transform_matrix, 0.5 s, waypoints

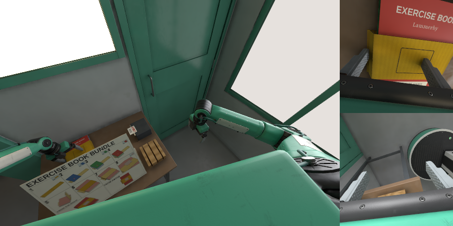R 429 -254 180, 0 0 -100, -98 -17 0, 110. L 550 521 26, 7 -15 -99, 41 -89 17, 101. Base. Head -15 50. Camera 126 -19 790, 62 -16 -77, -25 -97 0
right matrix: 0.173 -0.985 -0.004 0.429 -0.985 -0.173 -0.002 -0.254 0.002 0.004 -1.000 0.180; gripper: 0.110
left matrix: 0.907 0.414 0.074 0.550 0.421 -0.895 -0.149 0.521 0.004 0.166 -0.986 0.026; gripper: 0.101
base: 0.000 0.000 0.000
head: -0.253 0.881

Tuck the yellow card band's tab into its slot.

right matrix: 0.173 -0.985 -0.005 0.430 -0.985 -0.173 -0.003 -0.254 0.002 0.005 -1.000 0.179
left matrix: 0.907 0.415 0.065 0.553 0.420 -0.897 -0.140 0.514 0.000 0.154 -0.988 0.019; gripper: 0.090
